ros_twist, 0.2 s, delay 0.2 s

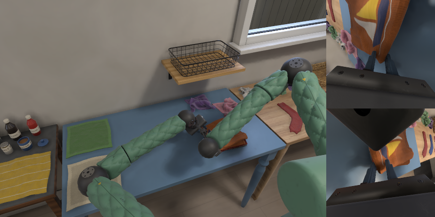R 600 -138 847, 43 -59 -69, -2 -77 64, 27. L 736 -137 847, 16 -63 -76, 1 77 -64, 26. Base. Camera 24 387 1714, 72 -29 -64, -38 -93 -1

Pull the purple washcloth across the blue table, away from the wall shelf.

right_twist: {linear: {x: -0.001, y: 0.035, z: 0.016}, angular: {x: 0.00, y: 0.00, z: 0.00}}
right_gripper: {position: 0.031}
left_twist: {linear: {x: -0.001, y: 0.033, z: 0.018}, angular: {x: 0.00, y: 0.00, z: 0.00}}
left_gripper: {position: 0.036}
cmd_vel: {linear: {x: 0.000, y: 0.000}, angular: {z: 0.00}}
